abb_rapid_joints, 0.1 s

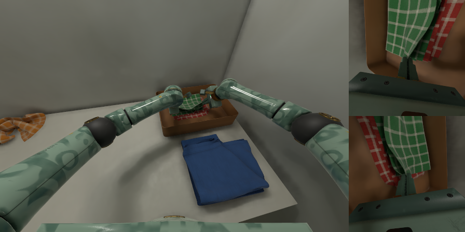R joints 74 31 -76 68 81 -58 -52, 681 -184 75, 49 26 -83, 82 18 54, 2. L joints 69 2 -71 63 53 -89 6, 645 13 68, 55 5 -83, -82 -17 -55, 2. Torso joints 320. Base. Head 0 49. Camera 151 0 553, 66 0 -75, 0 -100 0
T_ROB_R: MoveAbsJ [74.1,31.3,-76.4,67.6,81.3,-57.8,-52.1], vmax, fine, tool0;
T_ROB_R: g_MoveTo 1.9;
T_ROB_L: MoveAbsJ [68.6,2.2,-71.1,62.6,52.8,-88.9,6.1], vmax, fine, tool0;
T_ROB_L: g_MoveTo 2.5;
Set_torso [319.6];
Set_base [0.0,0.0,0.0];
Set_head [-0.1,48.7];

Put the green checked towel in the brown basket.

T_ROB_R: MoveAbsJ [72.4,32.1,-76.7,68.8,79.5,-56.2,-51.6], vmax, fine, tool0;
T_ROB_R: g_MoveTo 4.1;
T_ROB_L: MoveAbsJ [67.2,2.0,-71.8,62.6,51.4,-88.2,7.0], vmax, fine, tool0;
T_ROB_L: g_MoveTo 0.0;
